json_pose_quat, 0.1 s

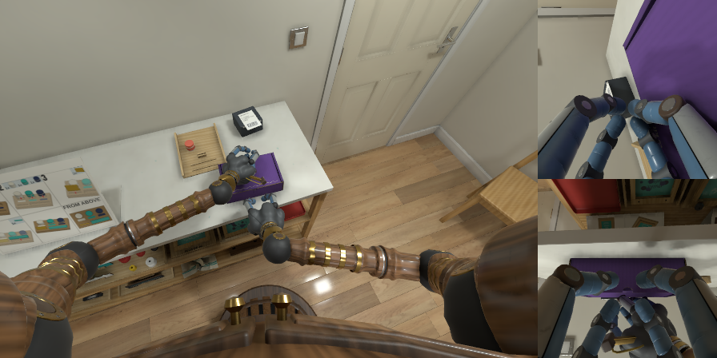R 489 0 88, 76 15 -64, 31 78 55, 38, tips 0 -29 179, 29 0 179, 0 29 179, -29 0 179. L 724 30 105, 84 -35 -41, -54 -48 -69, 12, tips 0 15 178, 17 0 179, 0 -17 179, -18 1 180. Base. Camera 101 -5 920, 52 -4 -85, -8 -100 0
{"right": {"position": [0.489, 0.000, 0.088], "rotation": [0.375, 0.265, 0.865, 0.200], "gripper": 0.038, "thumb": [0.000, -0.029, 0.179], "index": [0.029, 0.000, 0.179], "middle": [0.000, 0.029, 0.179], "ring": [-0.029, 0.000, 0.179]}, "left": {"position": [0.724, 0.030, 0.105], "rotation": [0.125, -0.680, 0.492, -0.529], "gripper": 0.012, "thumb": [0.000, 0.015, 0.178], "index": [0.017, 0.000, 0.179], "middle": [0.000, -0.017, 0.179], "ring": [-0.018, 0.001, 0.180]}, "base": [0.000, 0.000, 0.000]}

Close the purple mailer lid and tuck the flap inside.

{"right": {"position": [0.489, 0.001, 0.088], "rotation": [0.374, 0.265, 0.866, 0.199], "thumb": [0.000, -0.030, 0.178], "middle": [0.000, 0.028, 0.179]}, "left": {"position": [0.725, 0.029, 0.099], "rotation": [0.131, -0.674, 0.488, -0.538], "gripper": 0.016, "thumb": [0.000, 0.019, 0.180], "index": [0.016, 0.000, 0.179], "ring": [-0.019, 0.005, 0.180]}}
